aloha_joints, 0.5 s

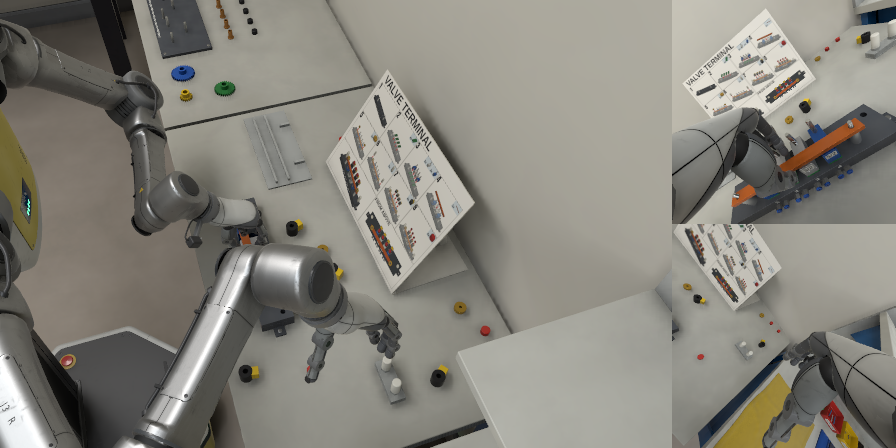R joints 33 85 -24 128 71 -84 32, 538 -433 369, -17 -25 -95, 95 20 -23, 104, tips 9 -10 133, 25 112 135, 6 113 135, -11 113 131. L joints 36 25 -81 117 -1 -97 93, 476 0 84, 4 0 -100, -100 -3 -4, 14, tips 15 -30 134, 17 -73 136, 7 -47 71, -11 -45 63. Torso joints 841. Base. Camera 381 -797 1221, 21 56 -80, 95 -32 2
[0.629, 0.430, -1.408, 2.044, -0.025, -1.694, 1.616, 0.14, 0.015, -0.030, 0.134, 0.017, -0.073, 0.136, 0.007, -0.047, 0.071, -0.011, -0.045, 0.063, 0.581, 1.483, -0.418, 2.232, 1.232, -1.465, 0.563, 1.00, 0.009, -0.010, 0.133, 0.025, 0.112, 0.135, 0.006, 0.113, 0.135, -0.011, 0.113, 0.131, 0.841, 0.000, 0.000, 0.000]

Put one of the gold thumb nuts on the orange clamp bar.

[0.682, 0.631, -1.333, 2.234, 0.105, -1.619, 1.488, 0.14, 0.015, -0.029, 0.134, 0.017, -0.073, 0.136, 0.007, -0.047, 0.079, -0.011, -0.044, 0.071, 0.585, 1.482, -0.418, 2.233, 1.234, -1.468, 0.565, 1.00, 0.009, -0.010, 0.133, 0.025, 0.112, 0.135, 0.007, 0.113, 0.135, -0.011, 0.113, 0.131, 0.840, 0.000, 0.000, 0.000]
